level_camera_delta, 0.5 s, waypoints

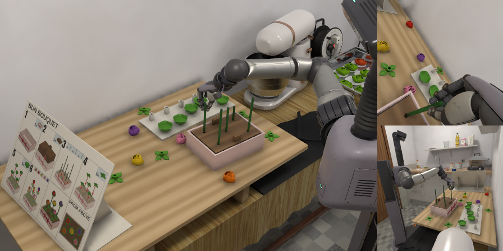R 76 869 1279, 0 100 1, -76 -1 65, 0, tips 13 32 104, 20 45 105, 5 42 105, -8 35 51. Base. Camera 1167, 1 59 80, 100 -2 0

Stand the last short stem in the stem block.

R500511500t500505498i499496498m500499499r500500500 B500500500
